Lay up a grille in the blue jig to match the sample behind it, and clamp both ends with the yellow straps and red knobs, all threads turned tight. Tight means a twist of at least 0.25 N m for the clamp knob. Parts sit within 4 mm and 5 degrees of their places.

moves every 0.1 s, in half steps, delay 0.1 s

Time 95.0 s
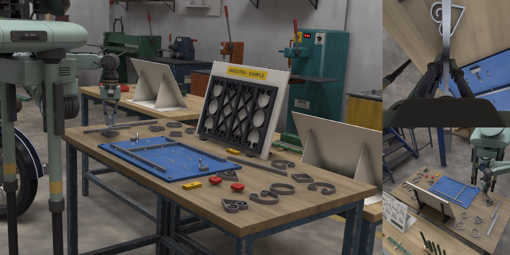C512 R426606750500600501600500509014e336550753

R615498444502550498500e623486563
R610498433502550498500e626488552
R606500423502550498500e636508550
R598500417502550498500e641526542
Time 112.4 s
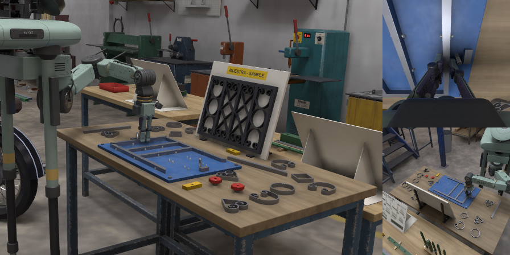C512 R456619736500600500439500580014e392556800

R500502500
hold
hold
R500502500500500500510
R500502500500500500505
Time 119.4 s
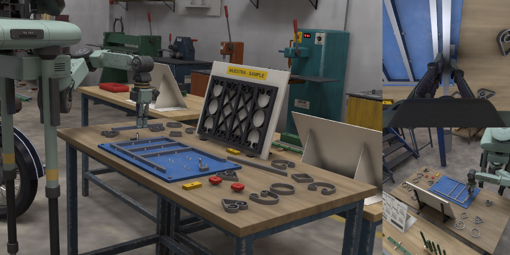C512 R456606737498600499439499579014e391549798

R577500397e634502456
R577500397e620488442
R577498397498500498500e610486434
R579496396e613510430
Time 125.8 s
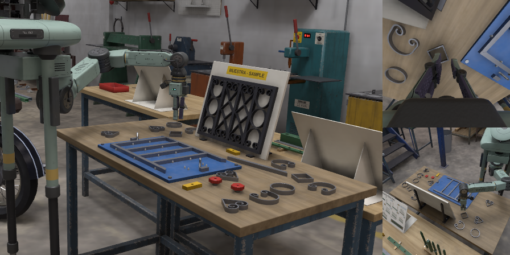C512 R491603787499600499477499403022e401548794

R547502619504432499500e548512485
R550508614504436499500e566522481
R552518605502442500500e572532474
R541534575502456500500e558532477
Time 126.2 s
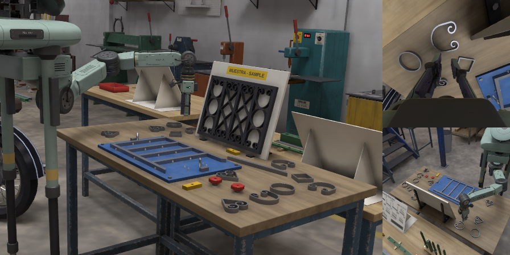C512 R501605812499600499524499403022e414553790

R526544541504470499500
R512542516504484499500
R505534503
R502520500
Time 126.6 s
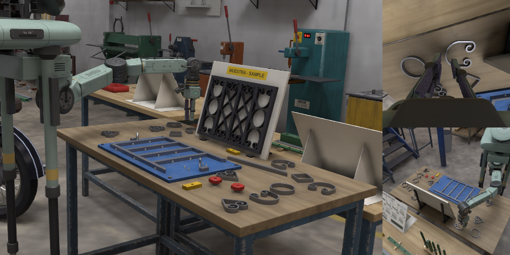C512 R504613818499600500539500408022e419558789

hold
hold
R502500500
hold
hold
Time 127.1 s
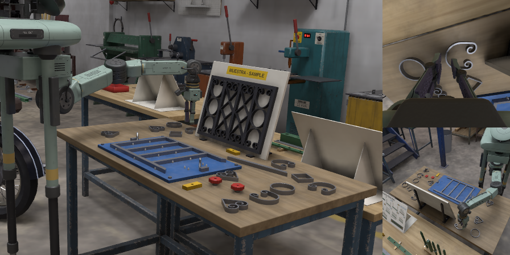C512 R504614817499600500538500408022e419558789

hold
R500510500500502500494
R500522500
R500530502
R500532502
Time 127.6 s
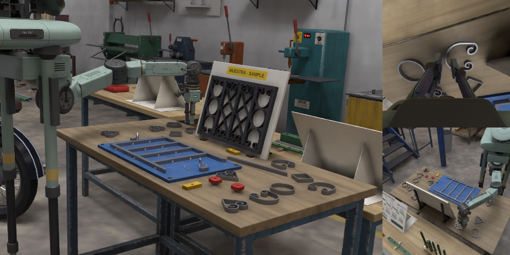C512 R504617817499600500538500407016e418560790

R500528500
R500524498
R500514500
R498506502
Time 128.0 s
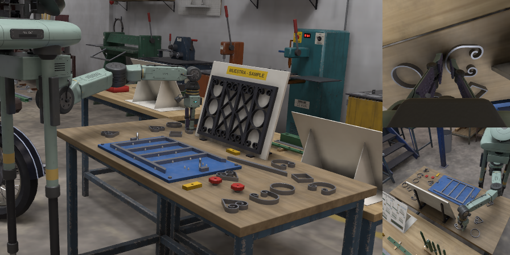C512 R504623817499600500537500407016e418563791

R498502500
R500502500
hold
hold
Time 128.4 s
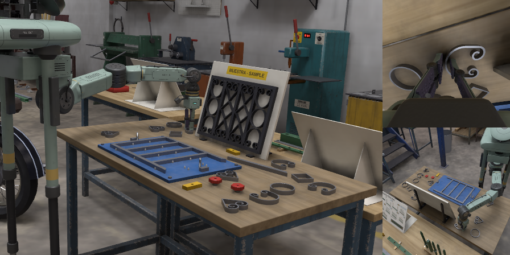C512 R504624818499600500538500407016e418563791

R500500500500500500484
hold
hold
hold
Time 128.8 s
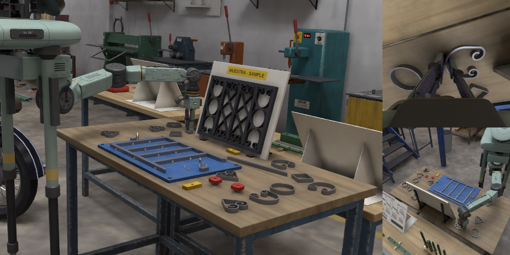C512 R504624818499600500538500407005e418563791

hold
hold
hold
hold
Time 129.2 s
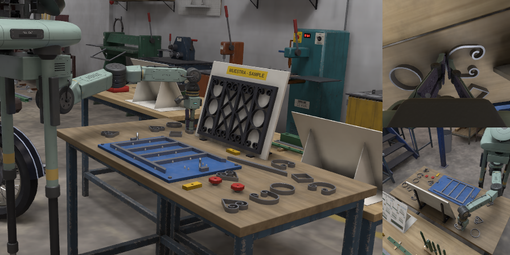C512 R504624818500600500538500407004e418563791

R500482500e501486496
R498460498500502500500e499474494
R488438490500510500500e487464499
R473428481500518500500
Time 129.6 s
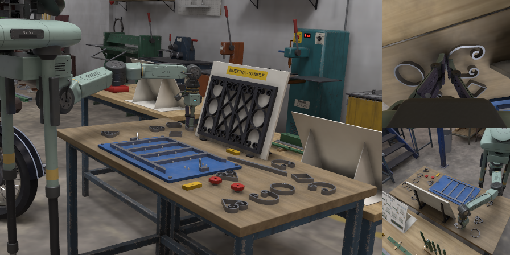C512 R503616817499600500535501406004e417558790

R447436465500524502500
R420458446500530502500e408454529
R406478429500534502500e392458528
R402494417499536504500e402488528
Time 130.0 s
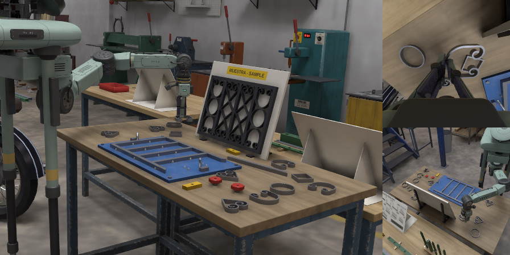C512 R488606806500600503514503401004e398549795

R405500406497540505500e411508526
R413500405497540505500e428506516
R420500397499542504500e440496507
R426500389499542504500e455492502
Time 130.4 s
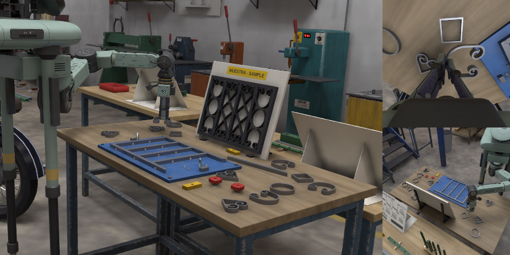C512 R469606785498600504484504401004e381548799

R438500385499542506500e475492499
R445500381497542507500e493492497
R454500377497542507500e513490495
R464500373497540505500e539510500
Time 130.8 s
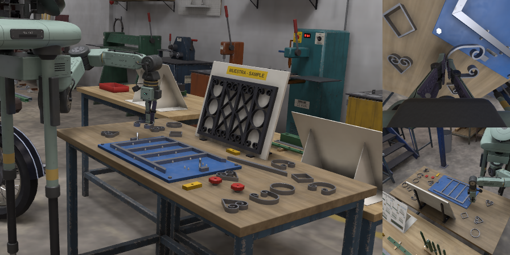C512 R456606760496600506454504411004e378546798

R476500372499540504500e566524502
R483502369499540504500
R491506369497536507500
R497512376497532505500
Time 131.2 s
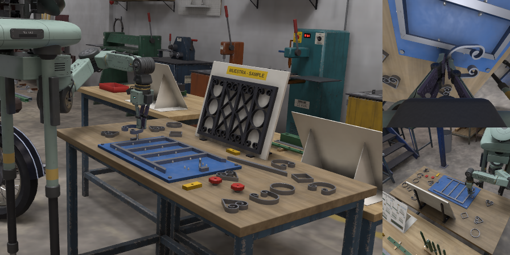C512 R452607733495600508431502428004e395548796

R501526403498526502500e585496467
R503536438498520502500e560504476
R502532471497510503500e531512491
R501524487498504500500
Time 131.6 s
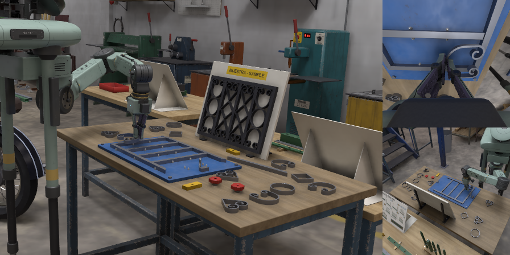C512 R452613718494599508421500439004e409548791

R500514498
hold
hold
hold
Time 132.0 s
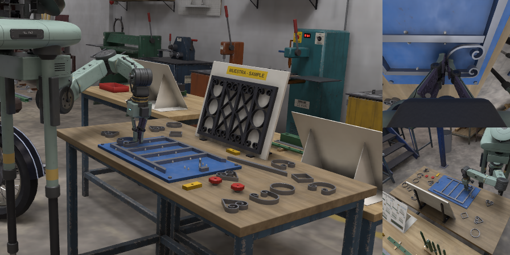C512 R452615718494600508421500439004e409549791

hold
R500500498498502502500
R500504498495506503500
R500506500495506503500
R500508500
R502508500
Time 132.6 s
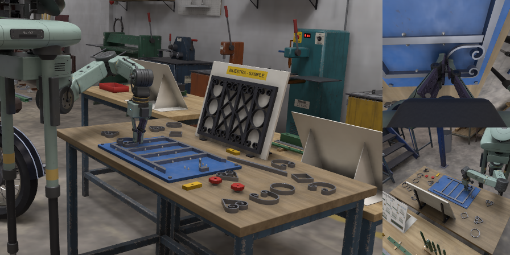C512 R452616718493600506419497442004e410551792

R502508498
R502508498
R502508498498500498500
R500508500495500495500
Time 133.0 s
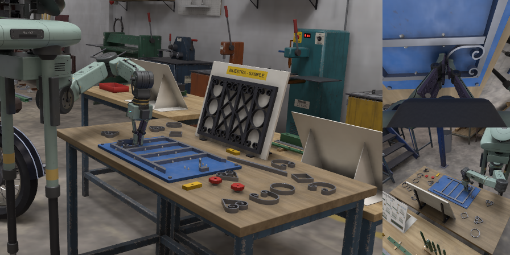C512 R452618717493600505419497442004e410552792

R498510502490500494500
R497510503490500494500
R498508502493500495500
R498504500495500497500
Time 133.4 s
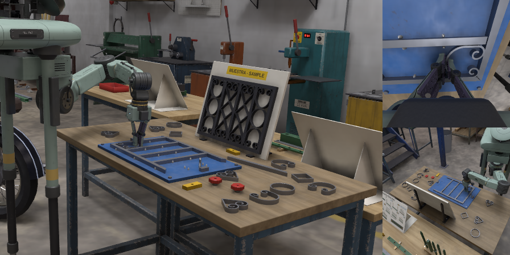C512 R452620718497600500418497442004e405556795

R500502500
hold
hold
R500500500
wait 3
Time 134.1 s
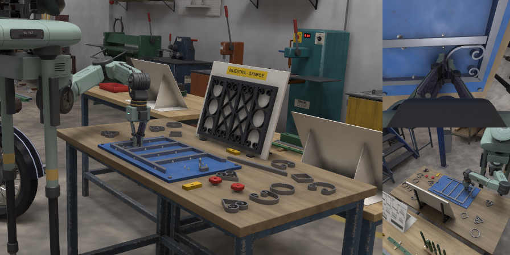C512 R452620718498600498418497442004e405556796

R500500500500500500510
R500500500500500500508
hold
hold
hold
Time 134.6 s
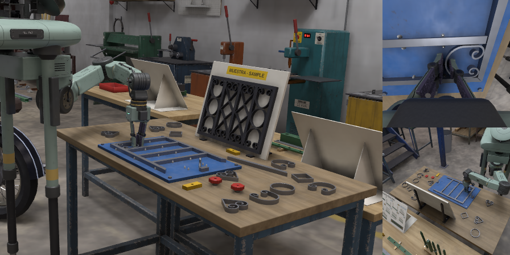C512 R452620718498600498418497442014e405556796

hold
R500482500
R498462502500502500500
R493450514500508500500
R484448530500518500500
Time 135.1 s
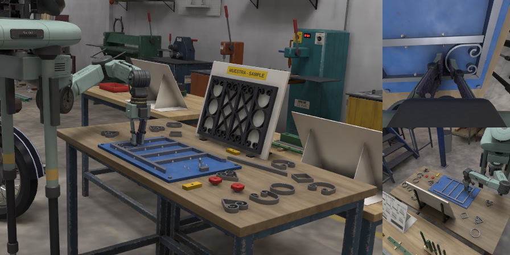C512 R451615718498600498418498443014e403554796

R469456562500530500500e426510527
R455474592500538500500e394536538
R445488611500544498500e372552535
R444498615500548500500e361530519
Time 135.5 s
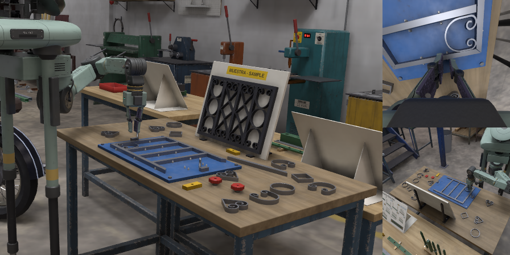C512 R444607734499600498407499464014e381561803

R442500615502550500500e352502498
R440502618502550500500e349494484
R440506618502548500500e363502475
R445512613502544500500e380498467
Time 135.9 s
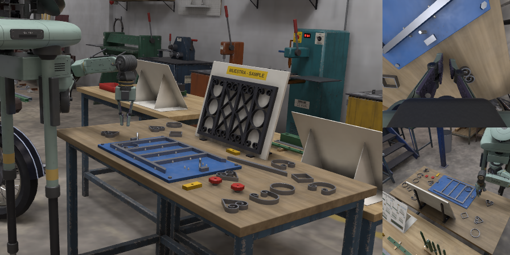C512 R431607759500600499400500500014e349563801

R456524588502536500500e414508472
R469532562502526500500e447524483
R484530530502516500500
R494522511502508502500
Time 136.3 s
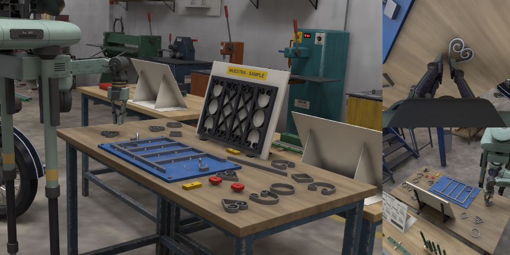C512 R423612776500600499403501524014e336567797

R498512502
hold
hold
hold
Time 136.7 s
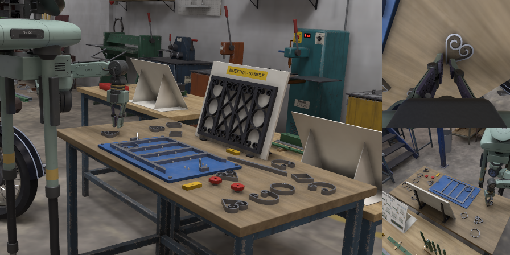C512 R423614777500600500403500526014e336567797

hold
R500510500500500500497
R500520502500500500497
R500528502
R500532500
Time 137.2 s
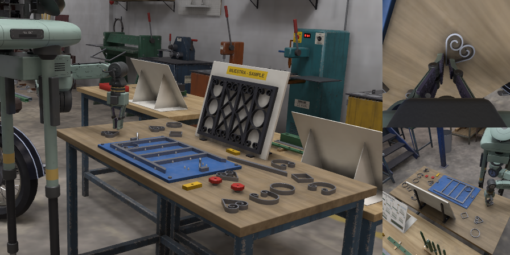C512 R423618777500600500403500526011e336570797

R500528500
R500522500
R500514500
R500508500e496496499
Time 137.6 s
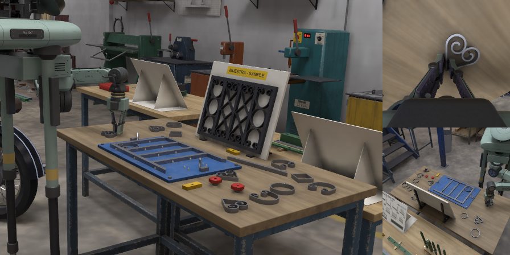C512 R423623777500600500403500526011e336573797

Re498492498
hold
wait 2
R500500500500500500489
hold
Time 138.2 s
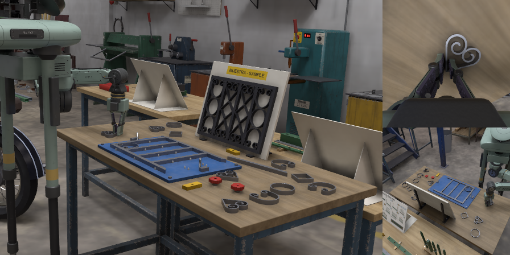C512 R423623777500600500403500526011e335572797

hold
hold
hold
hold
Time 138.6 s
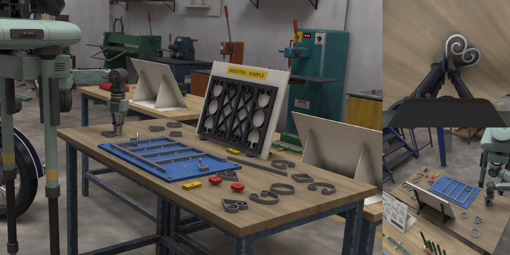C512 R423623777500600500403500526003e335572797

hold
hold
R500480500
R502460498
R507440486
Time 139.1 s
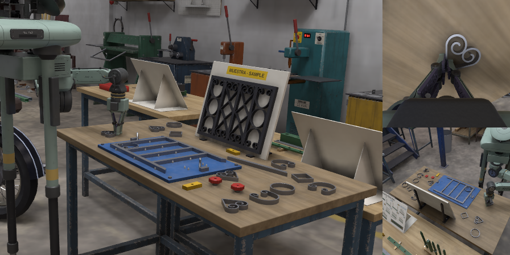C512 R423621777500600500403500526003e336570797

R514432472498500498500
R530440442e547452510
R546458414498502498500e575448516
R555482396498502498500e596456518
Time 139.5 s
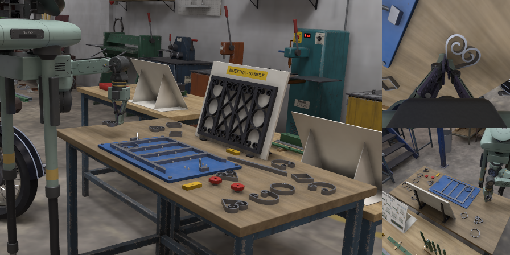C512 R428608768501600499403501526003e346560799

R559494387e610460516
R560500382495500497500e621462508
R562500382495502497500e627462498
R560500382495502497500e630460485
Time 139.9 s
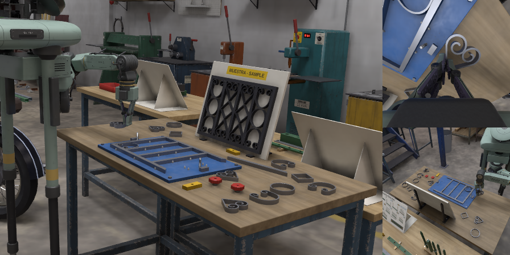C512 R440606743502600498404503527003e372551801

R560500384495502497500e639486481
R560500384495500497500e646506474
R562502382495500497500e640498459
R562508384495502497500e638510449
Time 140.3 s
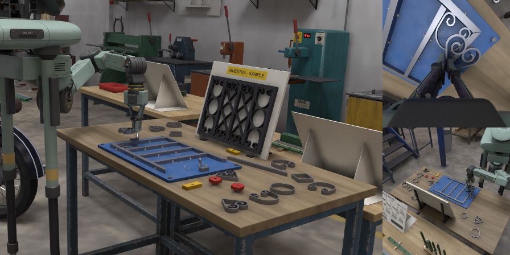C512 R453606718504600495404505527003e403548793

R556512393497502497500e625522446
R543526417497500497500e592518453
R527536447497500497500e552514468
R514534472e526514486
